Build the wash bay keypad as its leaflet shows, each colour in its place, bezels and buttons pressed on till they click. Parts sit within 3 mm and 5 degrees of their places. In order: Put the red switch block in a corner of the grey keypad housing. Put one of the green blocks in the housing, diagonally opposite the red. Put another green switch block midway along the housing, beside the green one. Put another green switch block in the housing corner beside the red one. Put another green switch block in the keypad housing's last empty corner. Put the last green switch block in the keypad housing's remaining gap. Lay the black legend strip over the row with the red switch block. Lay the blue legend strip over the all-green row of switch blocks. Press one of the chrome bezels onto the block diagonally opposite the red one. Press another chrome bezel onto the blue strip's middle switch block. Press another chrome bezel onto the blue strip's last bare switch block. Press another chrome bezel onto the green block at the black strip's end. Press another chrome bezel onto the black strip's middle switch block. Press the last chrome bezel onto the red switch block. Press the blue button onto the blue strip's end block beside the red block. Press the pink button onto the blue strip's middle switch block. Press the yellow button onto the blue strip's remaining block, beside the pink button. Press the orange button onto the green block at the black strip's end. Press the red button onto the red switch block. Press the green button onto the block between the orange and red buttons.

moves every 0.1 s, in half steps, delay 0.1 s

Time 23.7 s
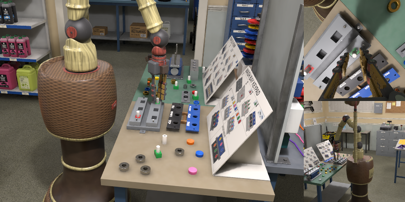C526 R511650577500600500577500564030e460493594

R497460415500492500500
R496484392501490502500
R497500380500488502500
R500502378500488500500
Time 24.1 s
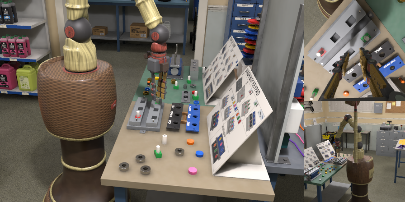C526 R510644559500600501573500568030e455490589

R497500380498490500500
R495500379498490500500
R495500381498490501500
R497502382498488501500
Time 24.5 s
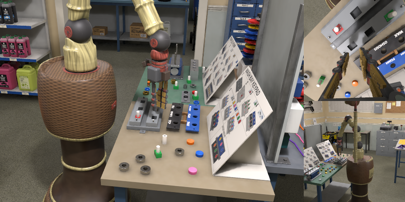C526 R510645535500600501567499574030e457494577

R499506382496488501500
R499510382496488499500
R497512382496490499500
R497512382498490500500
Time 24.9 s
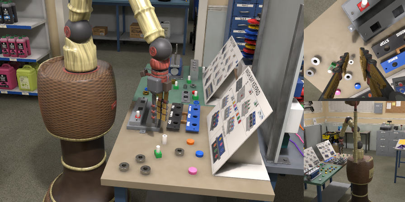C526 R510646511500600501561499579030e459500564

R497516388498490500500
R500516395498490500500
R498516417496492499500
R499510440496494501500
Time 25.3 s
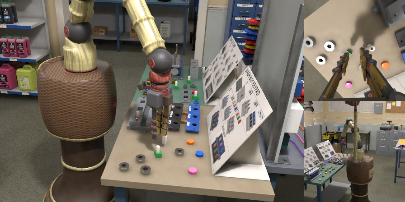C526 R510649491500600501557499582030e461509551

R497502470
R498498491498498500500
hold
hold
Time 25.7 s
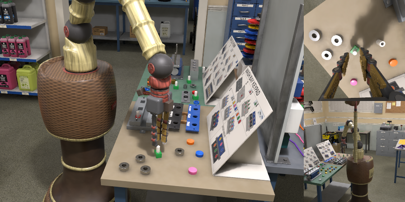C526 R510651483500600500554500584030e462513546

hold
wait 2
R501496504
R500496506
hold
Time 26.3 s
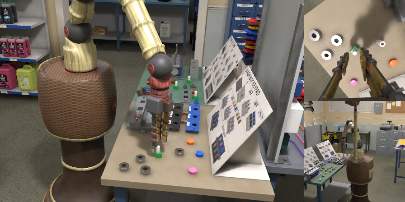C526 R510651483500600500554500584030e462513546

hold
hold
R500514502
R500532502
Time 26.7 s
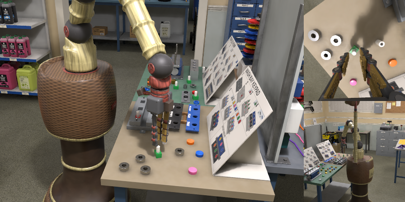C526 R510651483500600500554500584030e462513546

R500542502
R500532502500500500470
R499518504
R499504504498500500500
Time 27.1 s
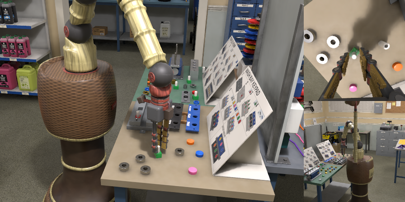C526 R510659483500600501554500584030e464517544

R500496502
hold
hold
hold
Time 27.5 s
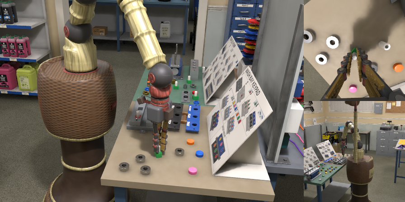C526 R510660483500600500554500584013e464517544

hold
hold
hold
R498478501
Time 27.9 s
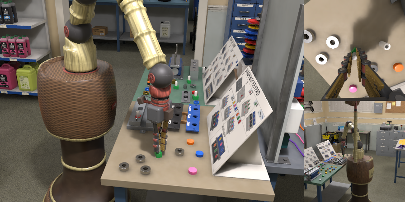C526 R510660483500600500554500584011e464517544

R499456504
R500426518500502500500
R498414541500506500500
R498424574500510500500
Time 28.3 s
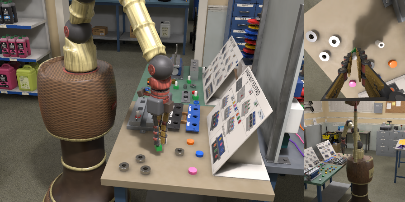C526 R510650485500600500555500584011e462513547

R497450602502514500500
R497470619502516500500
R499476621502518500500
R496482623502518500500
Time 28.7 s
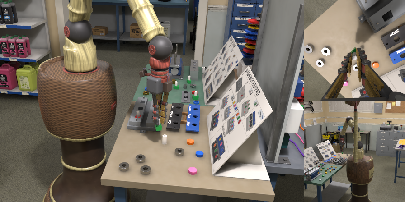C526 R510641502500600499562501579011e458501560

R496486623502518500500
R496492625502516500500
R496498625502516500500
R496502625502518500500
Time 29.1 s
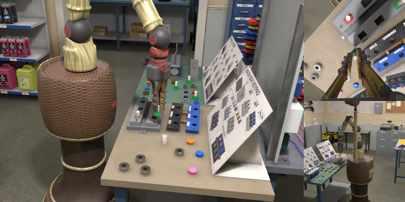C526 R509639529500600499571501570011e455494574

R496504623502518500500
R498510615502516499500
R497518602502514499500
R496532567504510499500
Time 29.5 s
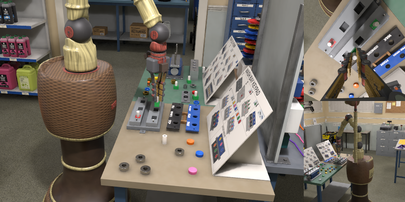C526 R509641552500600498579501561011e453490586

R499538531502506500500
R498530508
R500512500
R498498500500500498500
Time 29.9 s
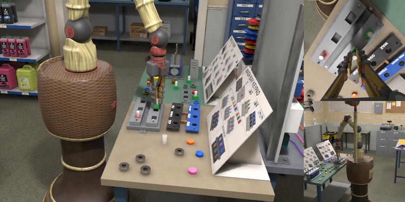C526 R509647559499600499581501558011e457492587

hold
hold
hold
hold
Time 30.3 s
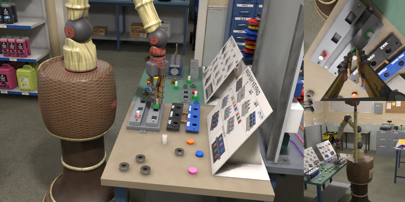C526 R509647559500600500581500558011e456492587

hold
hold
R496498499
hold
hold
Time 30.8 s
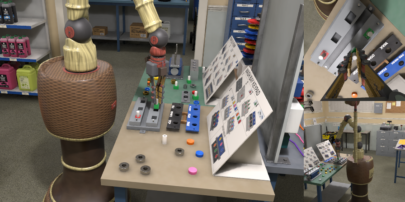C526 R509647559500600500581500558011e456492587

R498496500
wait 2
R496502499500498500500
R496506499
R496510499500498500500
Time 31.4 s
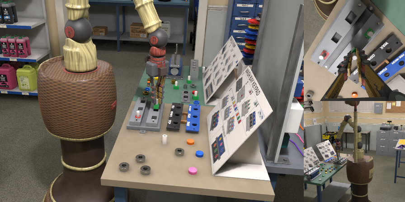C526 R509648559500600500581500558011e456492587

R498514500
R498520501
R498524501
R498526501
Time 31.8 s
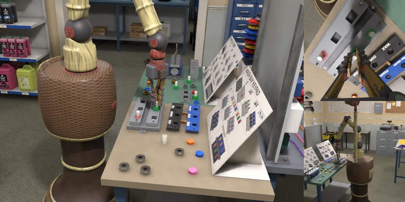C526 R509651558500600500581500559011e458494586

R498520501
R498510501
R498502501
hold
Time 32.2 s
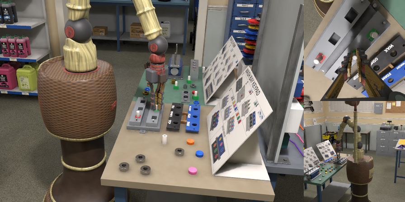C526 R509655558500600500581500559011e461496584

hold
R498502501500500500519
hold
hold
hold
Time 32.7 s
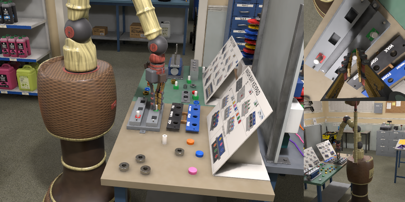C526 R509655558500600500581500559011e461496584

R500498500
hold
hold
hold
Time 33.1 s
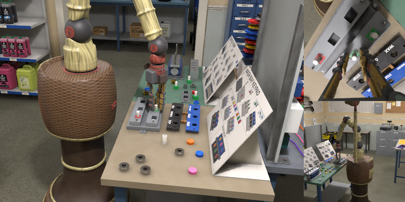C526 R509656558500600500581500559030e461496584

hold
hold
R498482500
R500462502
R510440511500498500500
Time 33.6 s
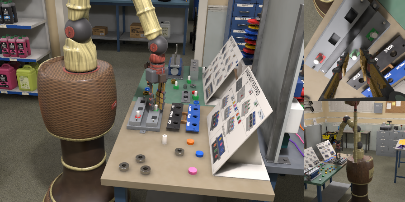C526 R509654558500600499581500559030e461496585

R522434526500496500500
R546456549500494500500
R565486568502492500500
R575508579502492500500
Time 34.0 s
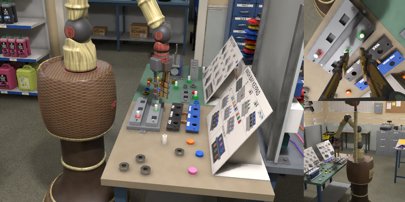C526 R515644565500600499579500561030e456491590

R577512579502492500500
R575510579500492500500
R573510578502492499500
R573510578502490499500
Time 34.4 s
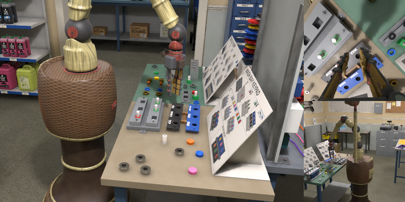C526 R531646581499600499575502566030e466495596

R573512578502490499500
R575510579500490498500
R574510576502492499500
R572510574503492497500
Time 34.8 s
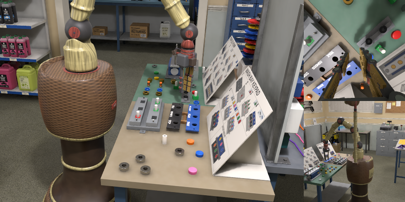C526 R546649597499600499571502571030e476500603

R565510568502492499500
R552508554
R538504538500496498500
R518500519
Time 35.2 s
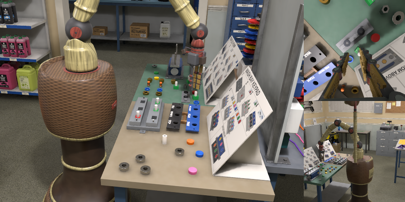C526 R557651609499600499568501573030e485506610

hold
R496496499502500499500
hold
hold
